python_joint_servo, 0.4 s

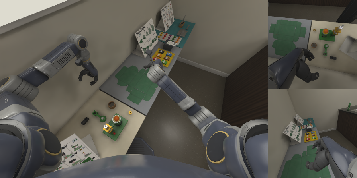R joints 31 39 -70 99 -9 -77 117, 602 -103 364, 59 42 -69, 58 -82 0, 34, tips 15 13 124, 15 80 125, 6 43 74, -10 41 66, -21 39 59. L joints 43 76 -81 72 77 -103 -48, 476 301 342, -29 60 -75, -8 76 64, 51, tips 15 -14 124, 24 -80 125, 6 -80 125, -10 -41 66, -22 -39 60. Torso joints 821. Base. Head 0 58. Camera 104 1 848, 53 0 -85, 0 -100 0
right.servo_j([0.543, 0.678, -1.223, 1.721, -0.158, -1.345, 2.045])
right.gripper.move(0.034)
right.move_thumb(0.015, 0.013, 0.124)
right.move_index(0.015, 0.080, 0.125)
right.move_middle(0.006, 0.043, 0.074)
right.move_ring(-0.010, 0.041, 0.066)
right.move_little(-0.021, 0.039, 0.059)
left.servo_j([0.746, 1.319, -1.413, 1.252, 1.350, -1.804, -0.835])
left.gripper.move(0.051)
left.move_thumb(0.015, -0.014, 0.124)
left.move_index(0.024, -0.080, 0.125)
left.move_middle(0.006, -0.080, 0.125)
left.move_ring(-0.010, -0.041, 0.066)
left.move_little(-0.022, -0.039, 0.060)
torso.move(0.821)
base.move(0.000, 0.000, 0.000)
head.move(0.001, 1.011)

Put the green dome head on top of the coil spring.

right.servo_j([0.542, 0.679, -1.222, 1.721, -0.156, -1.347, 2.044])
right.gripper.move(0.033)
right.move_middle(0.006, 0.044, 0.074)
right.move_ring(-0.010, 0.041, 0.065)
left.servo_j([0.767, 1.326, -1.475, 1.297, 1.391, -1.813, -1.097])
left.gripper.move(0.052)
left.move_little(-0.021, -0.039, 0.059)
